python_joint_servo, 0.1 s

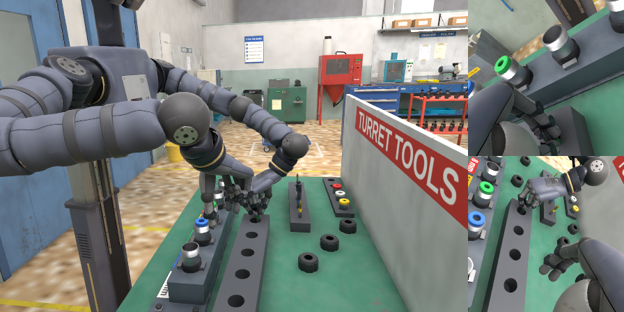R joints 50 71 -47 99 108 -74 -55, 479 -327 229, 0 0 -100, 26 96 0, 52, tips 15 13 125, 23 80 125, 6 80 126, -10 41 66, -21 39 59. L joints 68 5 -86 55 106 -92 -112, 479 -15 77, 0 -1 -100, 94 34 0, 2, tips 16 -36 123, 24 -52 125, 6 -55 125, -10 -42 56, -22 -42 51. Torso joints 812. Base. Camera 646 -811 494, -27 92 -29, 96 27 -4
right.servo_j([0.874, 1.233, -0.818, 1.720, 1.890, -1.292, -0.958])
right.gripper.move(0.052)
right.move_thumb(0.015, 0.013, 0.125)
right.move_index(0.023, 0.080, 0.125)
right.move_middle(0.006, 0.080, 0.126)
right.move_ring(-0.010, 0.041, 0.066)
right.move_little(-0.021, 0.039, 0.059)
left.servo_j([1.185, 0.085, -1.507, 0.956, 1.847, -1.597, -1.955])
left.gripper.move(0.002)
left.move_thumb(0.016, -0.036, 0.123)
left.move_index(0.024, -0.052, 0.125)
left.move_middle(0.006, -0.055, 0.125)
left.move_ring(-0.010, -0.042, 0.056)
left.move_little(-0.022, -0.042, 0.051)
torso.move(0.812)
base.move(0.000, 0.000, 0.000)

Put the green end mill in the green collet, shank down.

right.servo_j([0.875, 1.233, -0.818, 1.722, 1.889, -1.292, -0.955])
right.move_thumb(0.015, 0.014, 0.125)
left.servo_j([1.193, 0.086, -1.503, 0.960, 1.849, -1.609, -1.946])
left.gripper.move(0.000)
left.move_thumb(0.016, -0.048, 0.119)
left.move_index(0.022, -0.046, 0.123)
left.move_middle(0.006, -0.048, 0.122)
left.move_little(-0.021, -0.041, 0.052)
